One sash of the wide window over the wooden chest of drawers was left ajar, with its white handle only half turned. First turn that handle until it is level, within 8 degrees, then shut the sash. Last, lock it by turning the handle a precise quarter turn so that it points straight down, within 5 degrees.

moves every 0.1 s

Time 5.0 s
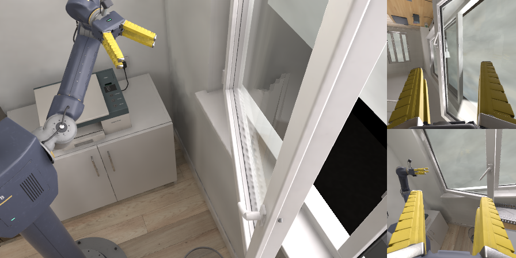C551 R403674317570507571563540434110e344748244 L459667457575529440561506579110e397712550

L500500500500500500460
L501500496499503499460
L502499489496506498460
L505497481493511497500
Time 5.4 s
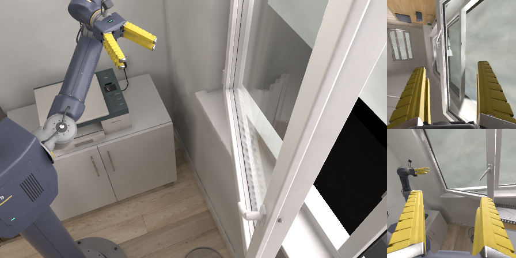C551 R403674317570507571563540434110e344748244 L459667454572526435565508575096e400714550

L505495474490516496460
L505492467485521495460
L503489462480524494471
L502486461477525494500
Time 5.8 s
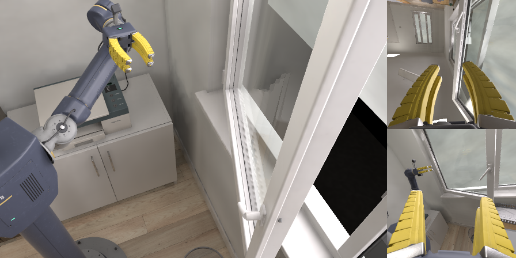C551 R403674317570507571563540434110e344748244 L461663440550504414585517550049e422726546

L501484464475525495500
L501481471472523496500
L502480476470522498500
L504480482469520499500
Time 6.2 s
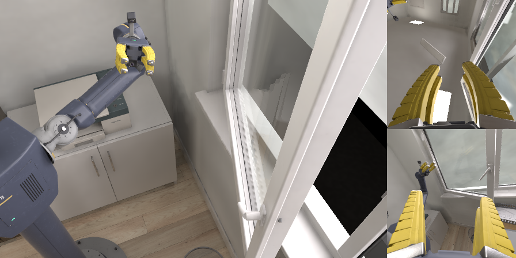C551 R403674317570507571563540434110e344748244 L461656428521467408596525512049e442742536

L508481487469519501500
L514483492468517503500
L519485495467516506500
L523489497467514508500e522512478
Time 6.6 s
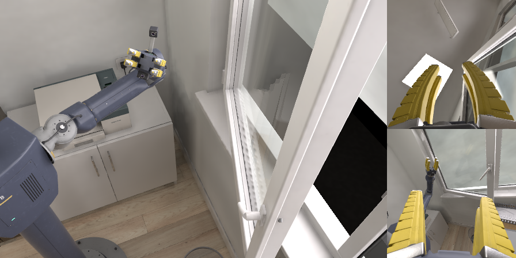C551 R403674317570507571563540434110e344748244 L467649425504430429593528477049e453752528

L527494499467512511500e527515471
L535501499468510514500e534524459
L541507497469509517500
L544514494470508519500
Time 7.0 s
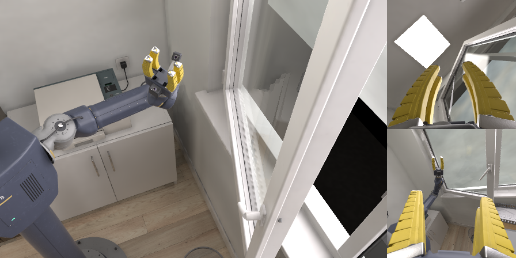C551 R403674317570507571563540434110e344748244 L482650424513408464582531451049e466761512

L547522489472507521500
L548531482474506524500e530543424
L547537476476506526500e523542418
L543542469479505527500e516541414
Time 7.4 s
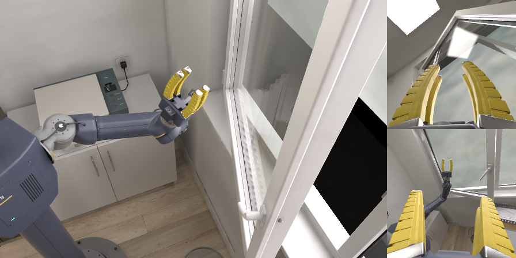C551 R403674317570507571563540434110e344748244 L498660418538408491568534435049e478778483

L539546463483504527500e509538413
L532547459486503527500e501534415
L526548456489503527500e495530417
L519548453492503526500
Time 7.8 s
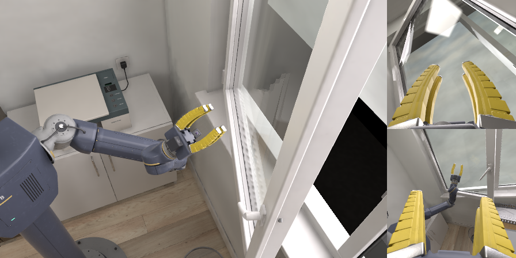C551 R403674317570507571563540434110e344748244 L513682400572431505547543423049e479792449

L513548450495503525500
L507546448497504524500
L503545448499504524500e476515430
L498543447501503523500e473511433
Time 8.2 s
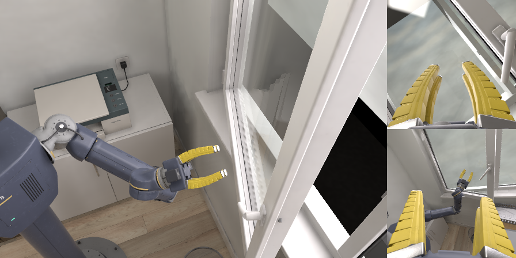C551 R403674317570507571563540434110e344748244 L516701379591459503526553420049e471801419

L495542445503503523500e470508436
L496537448504504521500
L500530456505504517500
L508520470504503512500
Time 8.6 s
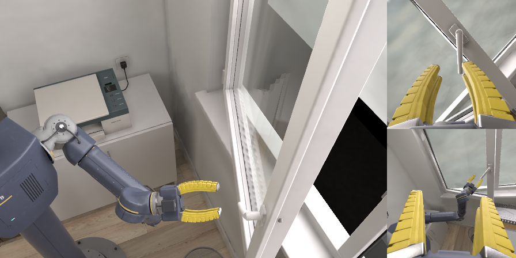C551 R403674317570507571563540434110e344748244 L515715359599484496507563422049e459804397

L515511483503502508500
L514504493
L507501498
hold
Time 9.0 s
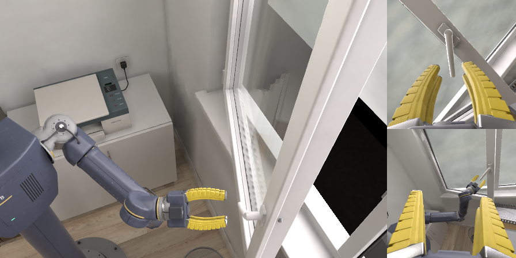C551 R403674317570507571563540434110e344748244 L519717356599489495503564423049e458802394

hold
L502500501
L511499500
L520499499
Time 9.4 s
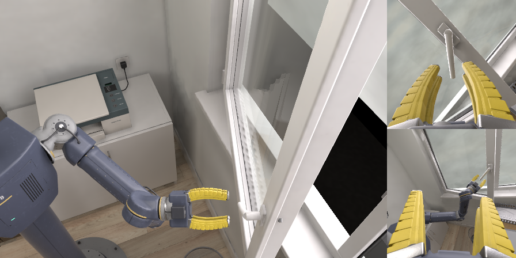C551 R403674317570507571563540434110e344748244 L521717356599489495503564423049e459802395

L525498498
L525498498e512491511
L520497499e511491510
L515499499500500500460
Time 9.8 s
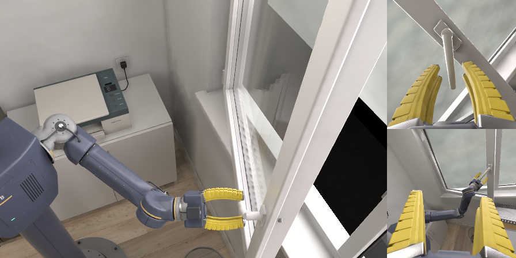C551 R403674317570507571563540434110e344748244 L531716355599489495503564423049e464798399

L508499499500500500460
L504500500500500500460
hold
L500500500500501500460
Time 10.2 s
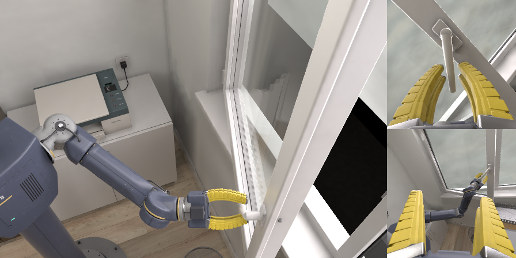C551 R403674317570507571563540434110e344748244 L533716355599489495503564423024e464797399

L500500499500500500469
L500500500500500500500
hold
hold
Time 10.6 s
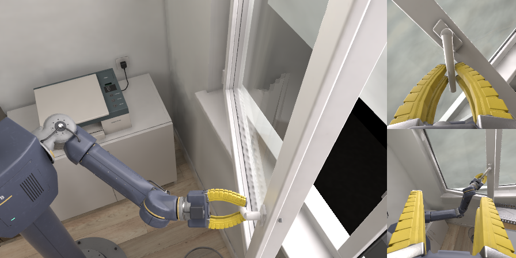C551 R403674317570507571563540434110e344748244 L533716355599489495503564423013e464797399

hold
L500498501504500500500
L500496504508500500500
L500491508513500500500
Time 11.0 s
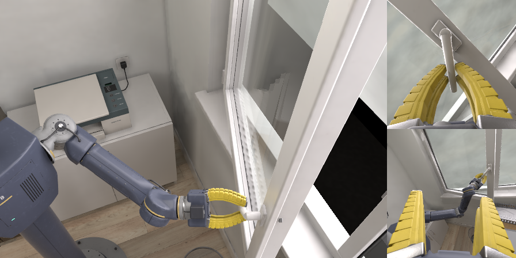C551 R403674317570507571563540434110e344748244 L533716355599490494502568427014e465797400

L499486512517499500500
L499484512520499500500
L499483511519499500500
L499483510518500500500
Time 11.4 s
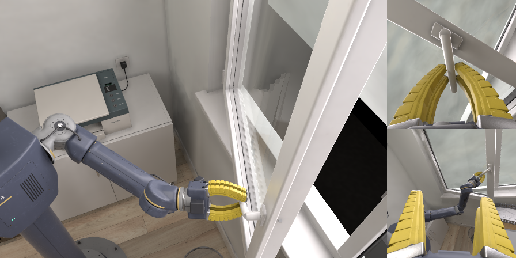C551 R403674317570507571563540434110e344748244 L533712359599493492501584446014e469792403

L499482509518500500500
L499479508518499500500
L499478506518499499500e512478508
L498478505517500499500e512479509
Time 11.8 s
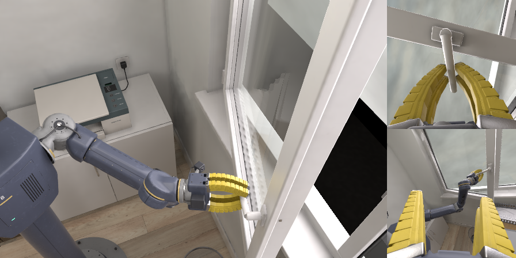C551 R404674317570507571563540434110e344748244 L533708361600496491501595468013e473786407

L498479504516500500500e510480506
L498480502515500500500e508480503
L498480501514500500500e507481502
L498482500511500500500e505484501
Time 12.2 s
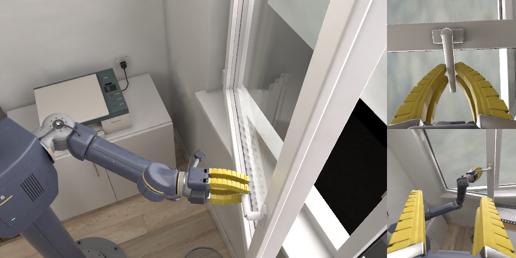C551 R404674317570507571563540434110e344748244 L533702362600500490500600496013e477778409

L500485499507500500500e504487501
L508490499503499500500e504491504
L519493499499497499500e505492507
L534496500498495499500e507489511
